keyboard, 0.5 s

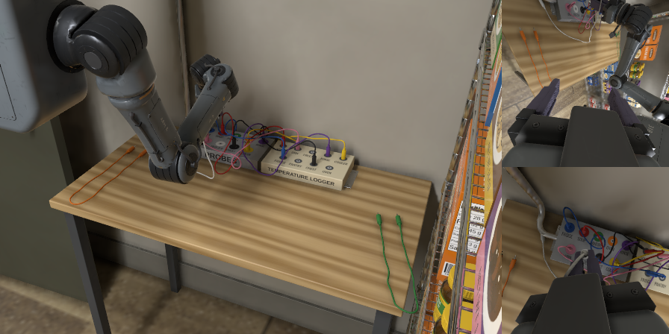R -109 677 1372, 8 85 52, 99 -12 5, 12. L -492 472 1290, 68 68 -26, 48 -69 -55, 94. Base. Camera 844, 0 54 84, 100 0 0

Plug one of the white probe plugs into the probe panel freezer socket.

R> d5 f77 k1 e10 j6 x12
